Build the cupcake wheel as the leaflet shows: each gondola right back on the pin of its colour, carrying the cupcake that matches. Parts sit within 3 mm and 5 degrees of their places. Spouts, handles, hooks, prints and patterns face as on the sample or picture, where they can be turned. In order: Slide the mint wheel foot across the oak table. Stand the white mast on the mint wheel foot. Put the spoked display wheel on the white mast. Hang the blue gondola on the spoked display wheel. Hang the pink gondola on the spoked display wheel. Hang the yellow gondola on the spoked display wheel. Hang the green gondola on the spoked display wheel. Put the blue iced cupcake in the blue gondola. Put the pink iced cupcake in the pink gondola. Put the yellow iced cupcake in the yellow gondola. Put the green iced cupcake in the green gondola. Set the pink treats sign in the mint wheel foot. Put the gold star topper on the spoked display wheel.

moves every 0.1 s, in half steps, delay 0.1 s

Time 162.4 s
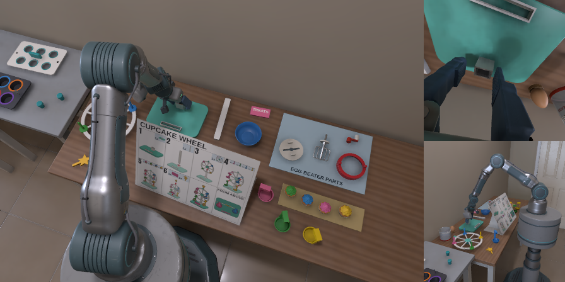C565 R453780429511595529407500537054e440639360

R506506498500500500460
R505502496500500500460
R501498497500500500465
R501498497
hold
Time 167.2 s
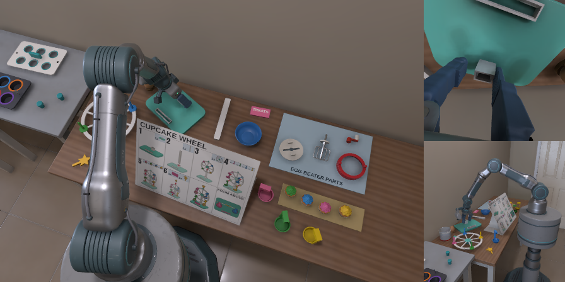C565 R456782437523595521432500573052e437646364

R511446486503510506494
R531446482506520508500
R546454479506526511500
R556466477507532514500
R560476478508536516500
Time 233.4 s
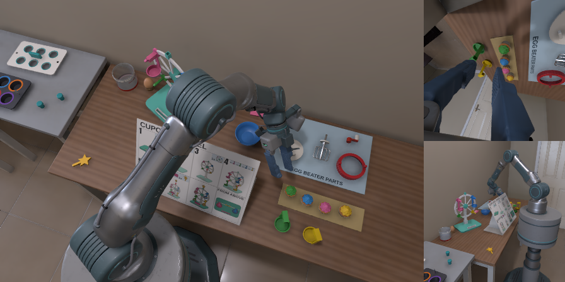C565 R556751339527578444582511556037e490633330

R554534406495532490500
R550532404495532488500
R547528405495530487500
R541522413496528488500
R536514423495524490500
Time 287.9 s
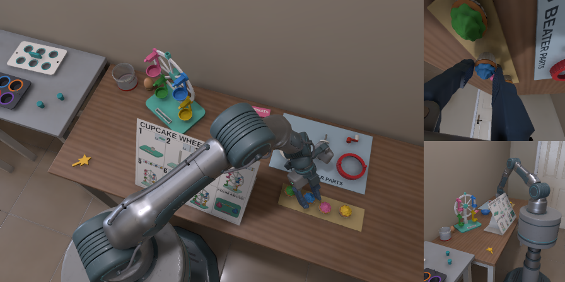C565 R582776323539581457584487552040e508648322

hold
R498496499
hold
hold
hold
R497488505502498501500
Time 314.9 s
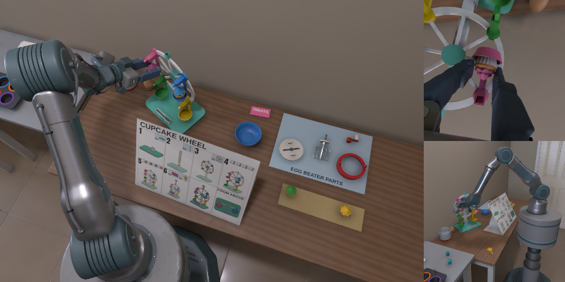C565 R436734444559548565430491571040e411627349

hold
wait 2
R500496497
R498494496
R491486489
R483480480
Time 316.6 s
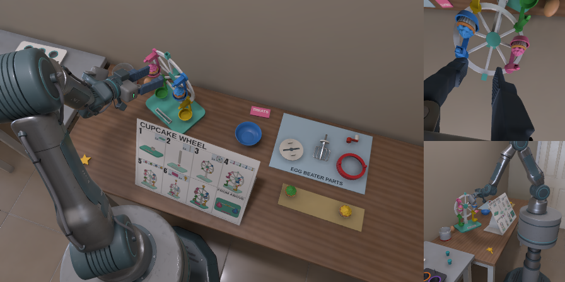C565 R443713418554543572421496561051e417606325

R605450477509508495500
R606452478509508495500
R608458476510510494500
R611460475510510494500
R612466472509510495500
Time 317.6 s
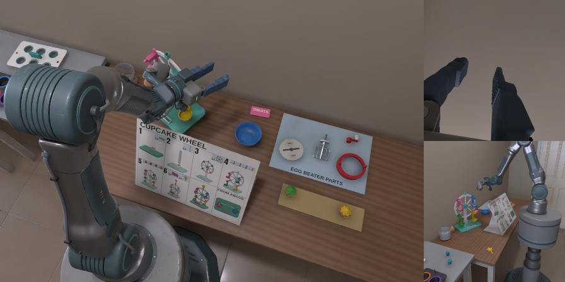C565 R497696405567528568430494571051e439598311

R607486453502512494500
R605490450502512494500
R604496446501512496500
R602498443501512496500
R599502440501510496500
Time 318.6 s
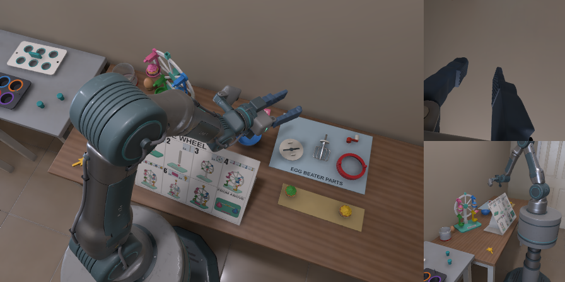C565 R549697376580523556443497582051e461601306

R580528423497508501500
R576532421496506502500
R572536418496506502500
R569540418495506504500
R563548419497506505500
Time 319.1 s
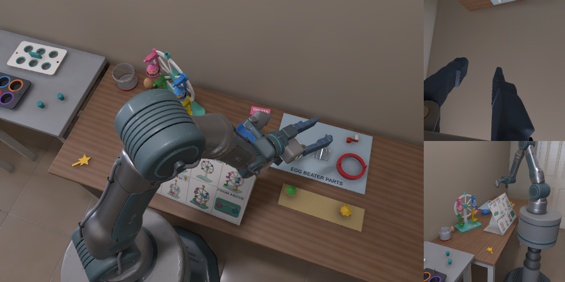C565 R570705357582526551448499585051e475605301

R557552420497504505500
R553560420496504507500
R550562421496502507500
R545570424498502508500
R541576427497500510500
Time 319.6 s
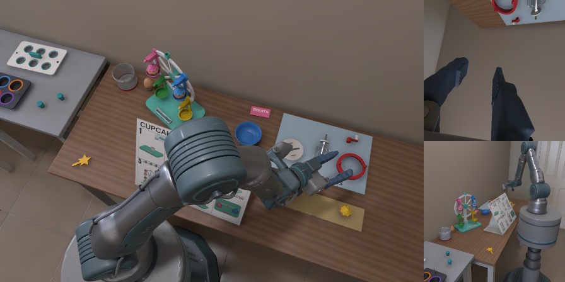C565 R584720337582532548450499586051e491613294

R537582433497498510500
R534586439498498511500
R527594446498498511500
R526598452498496511500
R523602460499494509500
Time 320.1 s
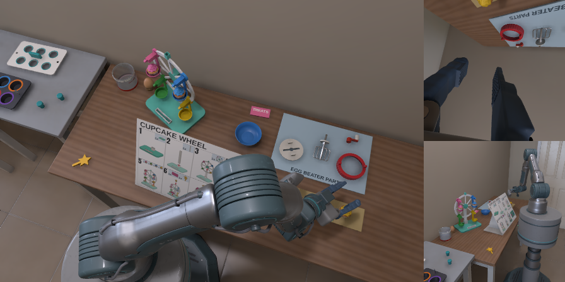C565 R594743321578540549448496585051e508628286

R521602468499494509500
R517596480500494507500
R514582485500496507500
R508556491500496504500
R503532495
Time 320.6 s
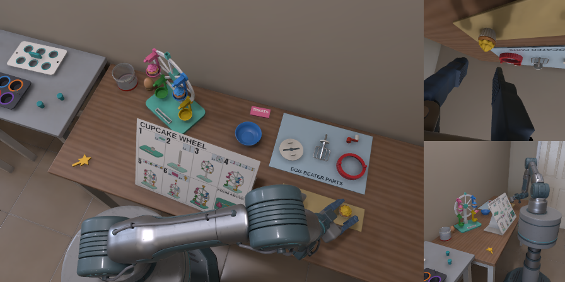C565 R599767315572545553444492582051e521648280

R499514497
R498506499
hold
hold
hold
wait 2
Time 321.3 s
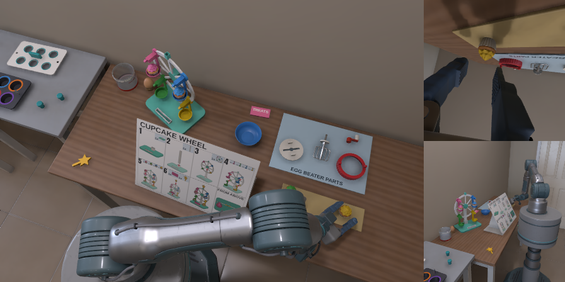C565 R600771315571545553443493582051e523652279

hold
hold
R494496501
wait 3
R503500502
R508502505
R515510510
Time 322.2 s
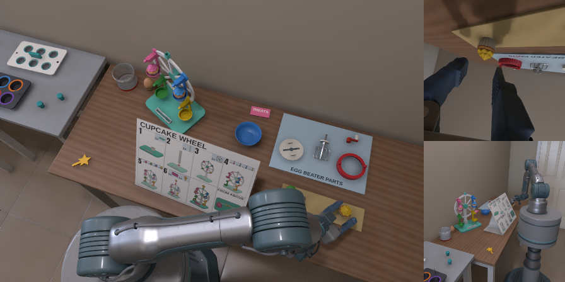C565 R600771315571545553443493582051e523652279

R520516513
R522526514
R517530513
R511530509
R506524506
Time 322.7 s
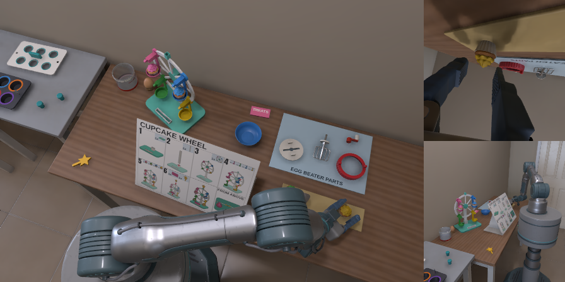C565 R605776319571546553443493582051e526659282

R502518501
R503510499
hold
R498500499
hold
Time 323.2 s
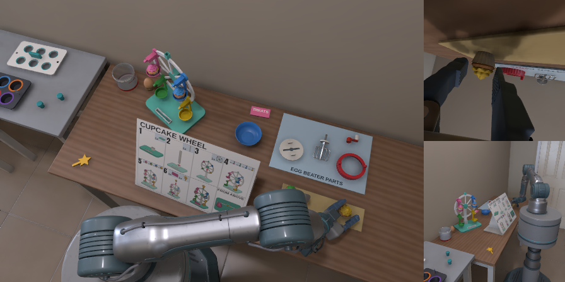C565 R607781319571545553443493582051e527663282

R497496498500500500489
R498496499
hold
R498498499
hold
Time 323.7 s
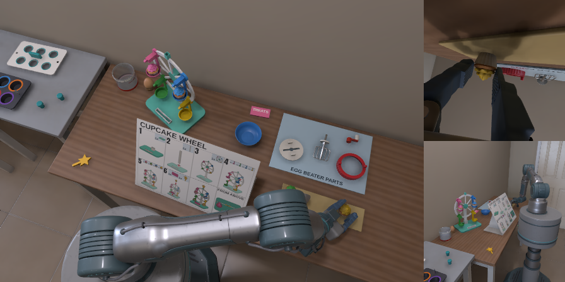C565 R607781319571545553443493582041e527663282

hold
hold
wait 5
R498480499
R498464499
R498452499
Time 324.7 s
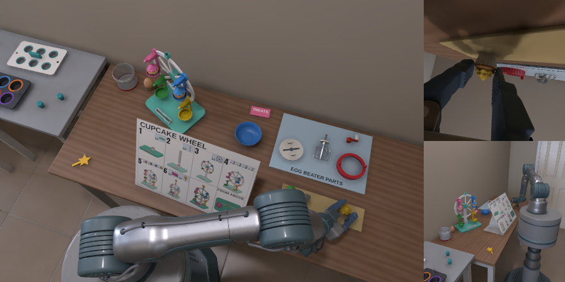C565 R607779319571545553443493582040e527663282

R496456500
R498470499
hold
hold
hold
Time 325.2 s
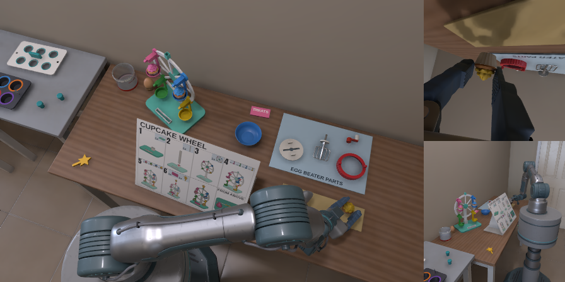C565 R607773319571546553443493582040e525656282

hold
R497484501
R497468501
R496442502
R491424506
R484404514
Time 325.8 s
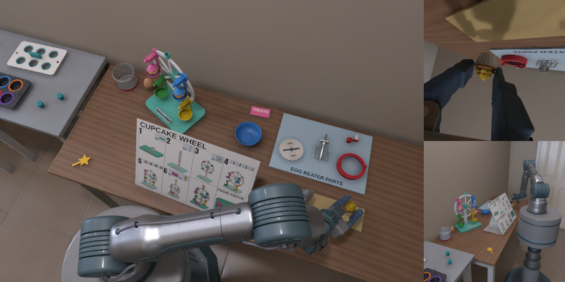C565 R607767319571546553444493582040e523651282

R474394522
R465392530
R454396535
R446404541
R439408544
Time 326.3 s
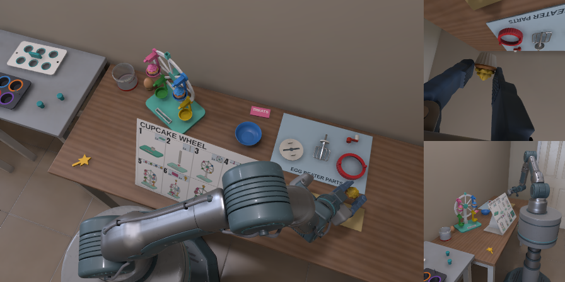C565 R600743325572546553444493582040e510630285

R432416547
R429420550501500498500
R422426553501502498500
R419430553
R415438553
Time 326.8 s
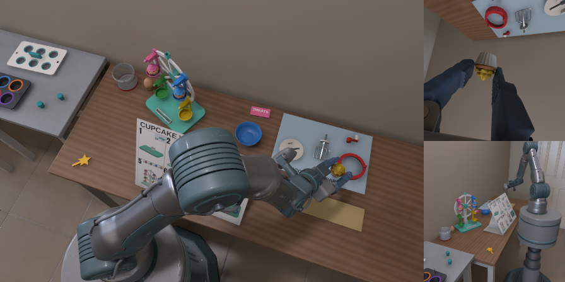C565 R583722338572545552445493583040e490612291

R413442554500500500500
R410448555
R409450557
R407456556500500500500
R405460557
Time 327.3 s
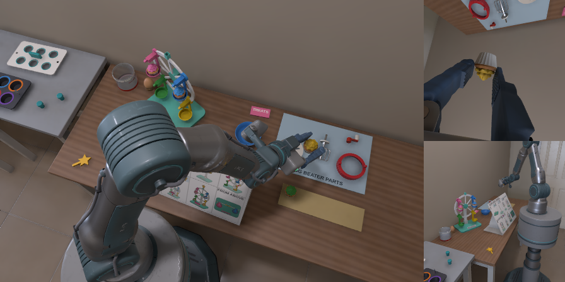C565 R561709352573545552445493583040e468601294

R400464557
R401466557501500498500
R402470555501502498500
R400476554
R399480554
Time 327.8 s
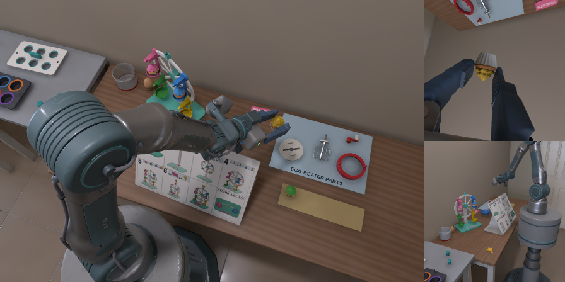C565 R537701366574545551446493584040e450595295

R397482553
R395486552502500501500
R396490551502502501500
R395496550500502500500
R396498549
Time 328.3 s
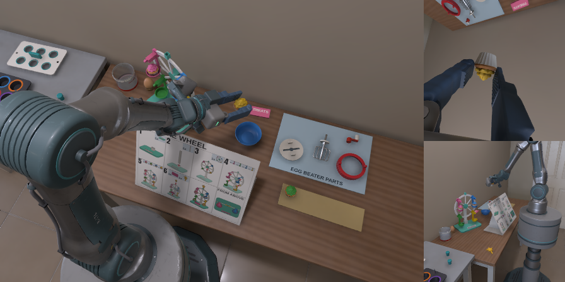C565 R511697380574544550447492585040e439594295

R395502549
R394506546503500499500
R395512544
R394518542500502500500
R395522540
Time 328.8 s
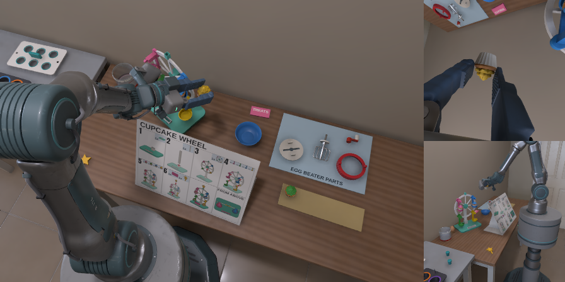C565 R484699392575544550448492585040e432595304

R395526538
R400534534503500499500
R400540532
R403548529
R406554527500502500500
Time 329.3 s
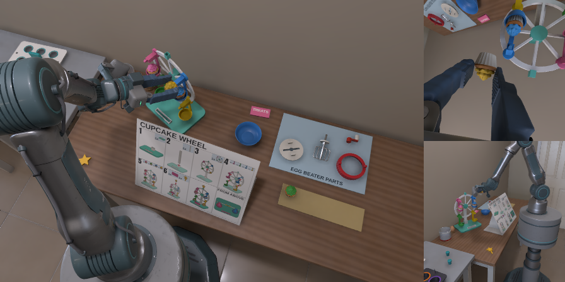C565 R458707402576543549450492586040e420601318

R413564524
R417572524502502501500
R426580520
R434588520502500501500
R444594519
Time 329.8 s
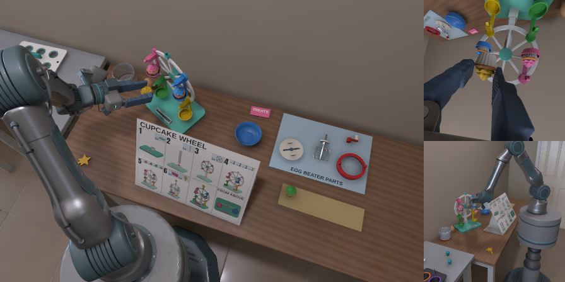C565 R435724409577543547451492587040e404615334

R450598520500500500500
R459602520
R466604519
R478600518502500501500
R489594517
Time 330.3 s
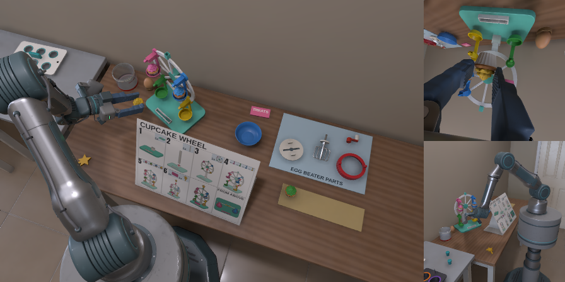C565 R423750415578543546452492588040e391637349

R512574508
R535552497
R559526484
R577510475499500502500
R586500468
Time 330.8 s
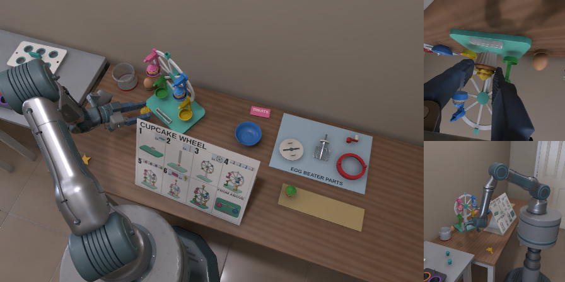C565 R428767417578542546453491588040e390651358

R587498467
R580496468
R569496473
R547496481
R528498487
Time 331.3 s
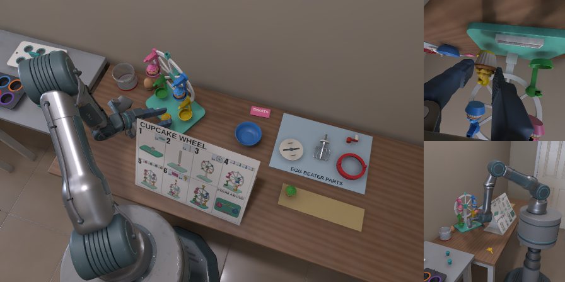C565 R448767409578543546453491588040e403648361

R515496492
R509496495
hold
hold
hold
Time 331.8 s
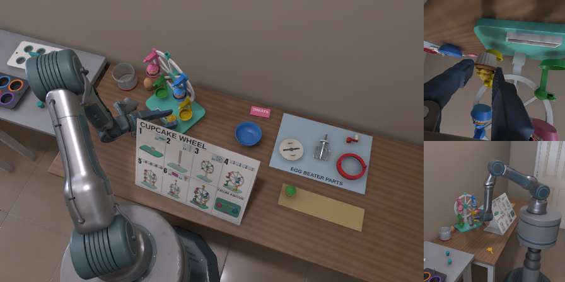C565 R452767408578543546453491588040e406647362

R502498496
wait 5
R504498497
hold
hold
hold
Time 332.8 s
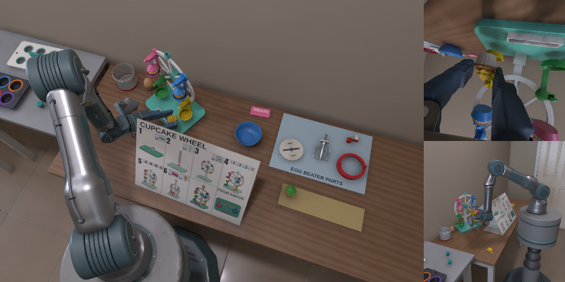C565 R452768408578543546453491588040e406647362

R504498500
R510500503502498501500
R514502507
R518502509502498501500
R522500515
R528500520
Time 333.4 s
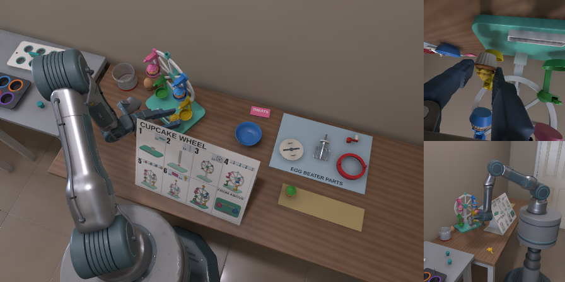C565 R455768410577543547452490587040e408648363

R533498527
R536498531
R530500526
R522506519
R513510511
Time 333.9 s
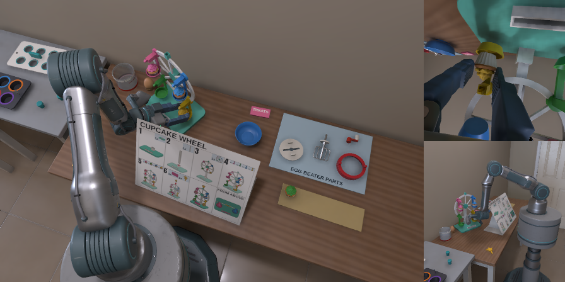C565 R463769417577543547452491587040e415649365

R507512504
R503512499
R501506498
R501502498
hold
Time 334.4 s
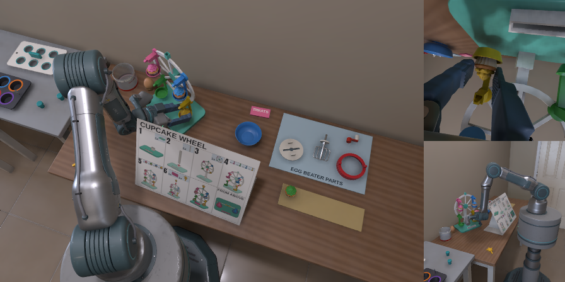C565 R464772418577542547452490587040e417653367

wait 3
R498496499
hold
hold
R501496498500500500511
hold
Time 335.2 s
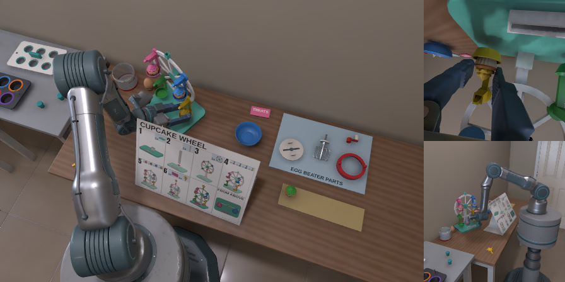C565 R464772418577543547452490587040e417653367

hold
hold
hold
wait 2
R499494497
R490490493
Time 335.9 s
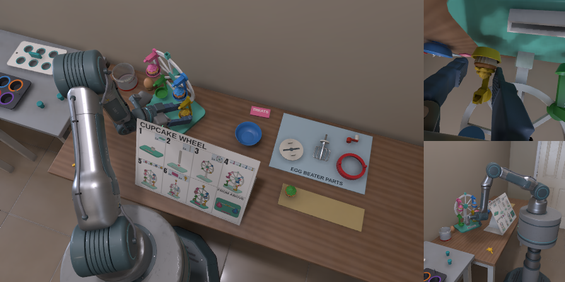C565 R464772418577543547452490587051e417653367

R478482487
R461472481500498500500
R450462475
R436450475502496501500
R430440478502494501500
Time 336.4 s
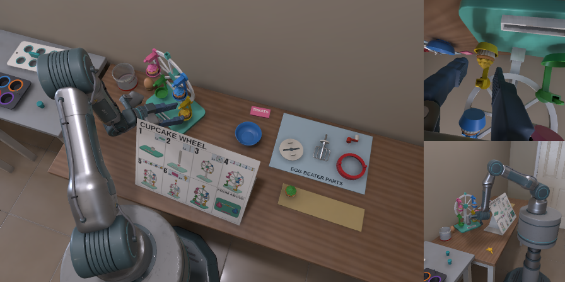C565 R455766415576543548451490586051e411648363

R430424487504494502500
R437412494508494502500
R452400501512498504500
R467394503513502505500
R485390503514508507500
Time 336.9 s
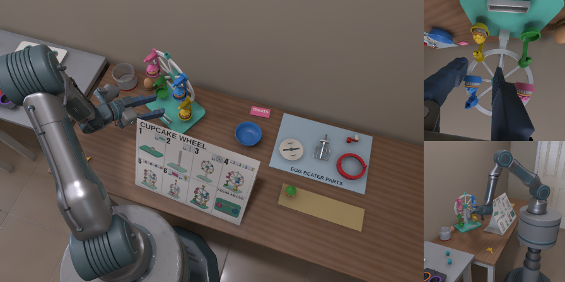C565 R439745413573541554447484583051e402632351

R502390501514512507500
R524392495514518508500
R546400488512522509500
R566414478510526508500
R583430471508530508500
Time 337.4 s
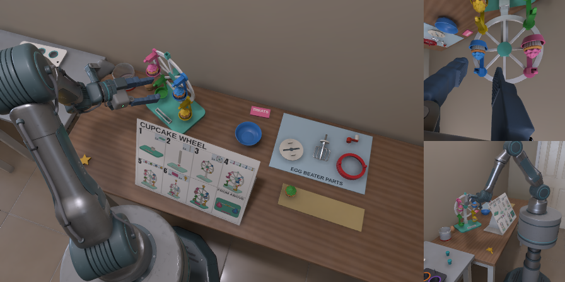C565 R444720412577541548461471587051e408614335

R594448463505532507500
R601464459501534506500
R605480451497534506500
R604494447496534506500
R603504443496532504500
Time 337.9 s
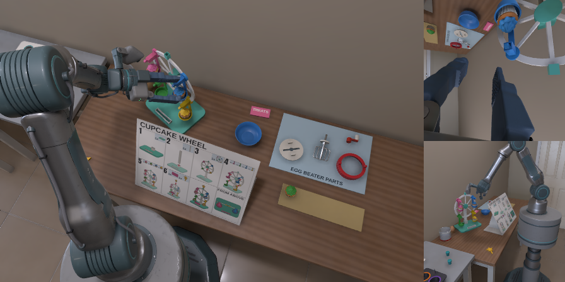C565 R468710402585546526488468594051e421607328

R602512442494532504500
R601520440493532505500
R599526442493532505500
R595532439493532504500
R593534439493532504500
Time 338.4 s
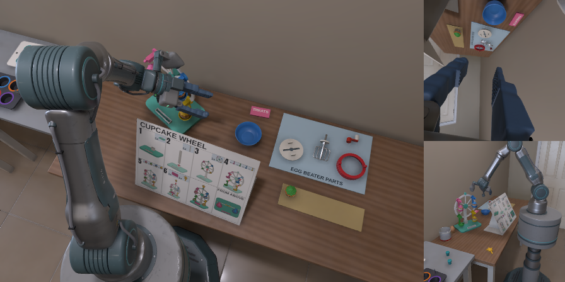C565 R494715389586551500516473595051e432608330

R591538438493530504500
R590542439491530505500
R587544440493530505500
R584548441494530505500
R583550438494528506500
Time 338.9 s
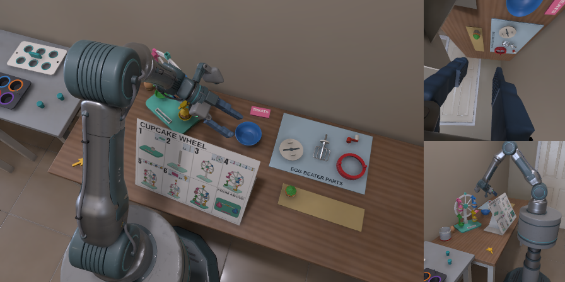C565 R517726374580554474542481589051e447614337

R580552439494528506500
R578554440496526505500
R578558440498526504500
R575560440499526506500
R573562441500526506500
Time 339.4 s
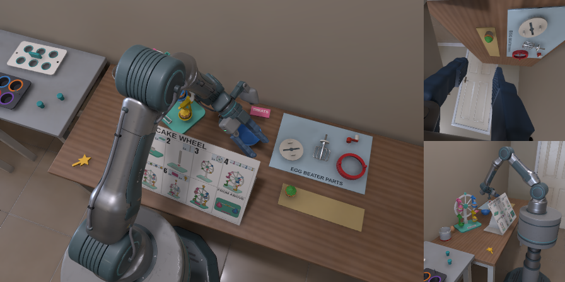C565 R537740359568556453563487576051e465625342

R570562443498524504500
R570566445499522504500
R566568446500522503500
R562570447500522503500
R554566453502518501500
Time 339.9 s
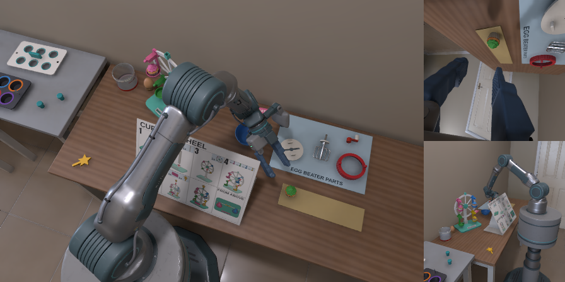C565 R556758345554558439579490561051e484641343

R545558460502514501500
R527540473502510501500
R515522483502506501500
R506508494
R502502497
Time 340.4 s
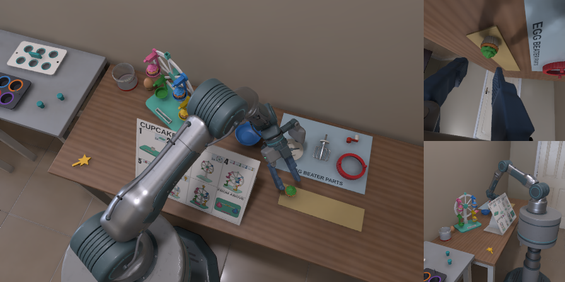C565 R565769338546560435585491552051e496653341

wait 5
R498498499
hold
R496498500
hold
hold
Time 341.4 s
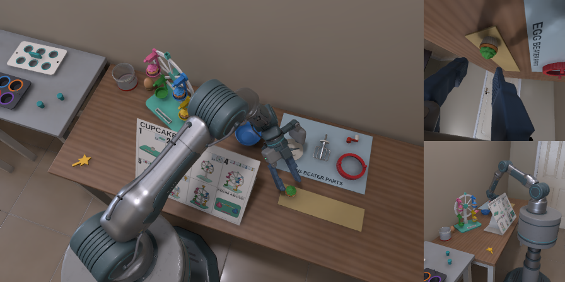C565 R565770338547560435585491553051e496654341

hold
R500502496
R504508493
R508518486
R512526484498500499500
R511532481
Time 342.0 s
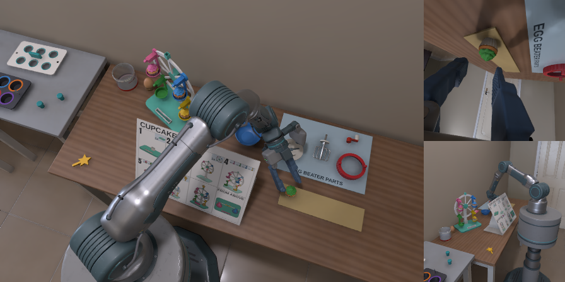C565 R566772336547560435585491553051e497656341

R510534483
R505530487501500498500
R501526491
R499518495
R498510496
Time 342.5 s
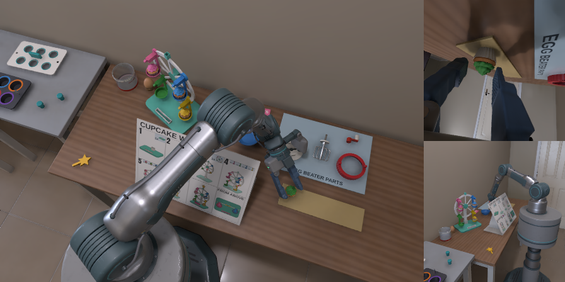C565 R569780333547559434585491552051e501663341

R498504496
hold
hold
R497496501500500500489
hold
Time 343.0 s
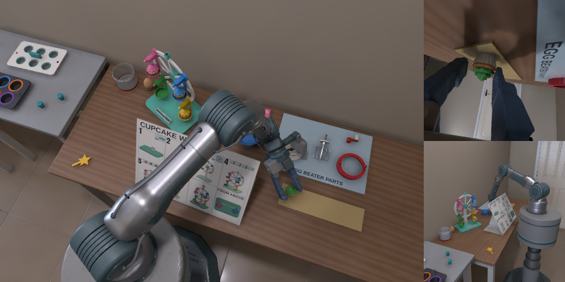C565 R569782332547559434585491552051e501664341

R497498498
hold
hold
hold
hold
hold
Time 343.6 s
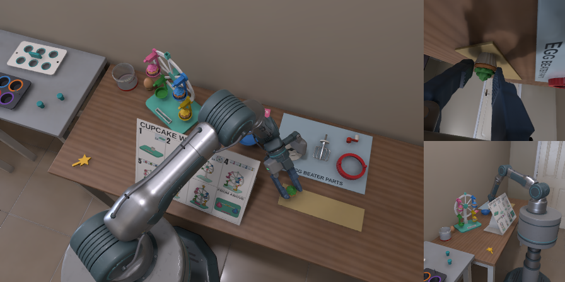C565 R568782332547559434585491552040e501664341

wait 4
R498480499
R498464499
R498452499
R498458499
R498472499
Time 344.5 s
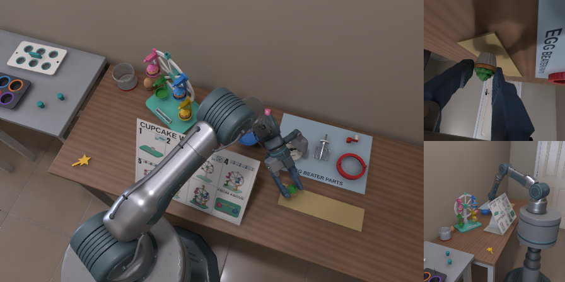C565 R568777332547559434585491553040e500660340

R498486499
hold
hold
hold
R496488507
R494476515501496498500
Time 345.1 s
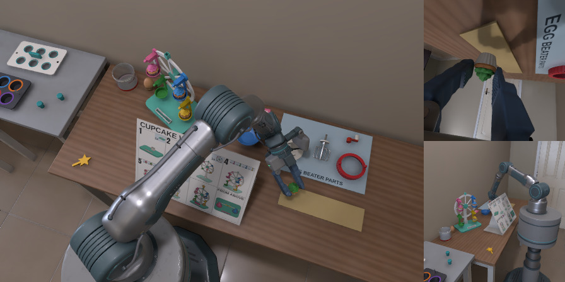C565 R569774332547559434585491552040e500657339

R490454529503492495500
R484436539506490494500
R473418552506488494500
R463412555506484494500
R453410558503482495500
